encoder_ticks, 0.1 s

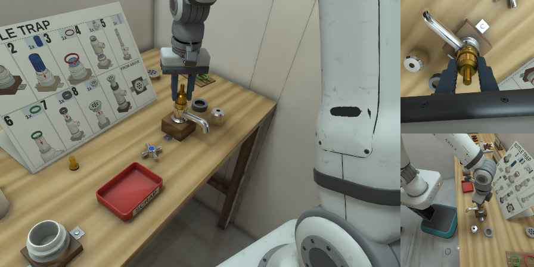R joints 6 26 108 0 46 -167, 556 -53 942, 0 0 -100, 32 95 0, 28. Torso joints 482. Camera 51 268 1332, 59 -47 -65, -53 -84 12
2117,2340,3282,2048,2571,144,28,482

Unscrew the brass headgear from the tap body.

2117,2340,3282,2048,2571,144,43,482
